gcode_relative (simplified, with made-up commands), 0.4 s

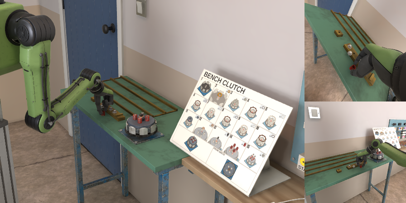R 456 -120 26, 1 0 -100, 99 11 1, 10, tips 15 29 124, 15 65 125, 6 42 72, -10 40 66. Base. Camera -916 -1302 844, 76 51 -40, 56 -83 1

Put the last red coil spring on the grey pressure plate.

G91 G1 X-0.6 Y-0.1 Z-1.1 A0.0 B0.0 C0.0 S8.9
M100 (thumb) 0.0 2.4 0.0
M100 (index) 0.1 -1.8 0.0
M100 (middle) 0.3 1.3 1.0
